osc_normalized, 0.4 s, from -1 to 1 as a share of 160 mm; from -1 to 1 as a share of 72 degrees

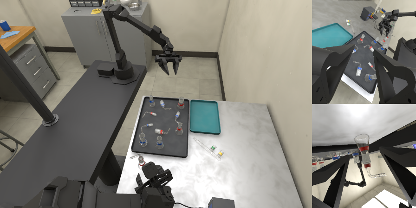R 411 -157 57, -60 63 -50, -72 -70 -2, 62. L 424 323 217, 37 -82 -43, -84 -49 21, 39. Camera 566 -437 819, -21 64 -74, 97 25 -5

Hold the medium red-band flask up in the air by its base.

[-0.136, 0.162, -0.121, -0.021, -0.008, -0.003, -0.88, 0.000, 0.000, 0.000, 0.000, 0.000, 0.000, -0.18]
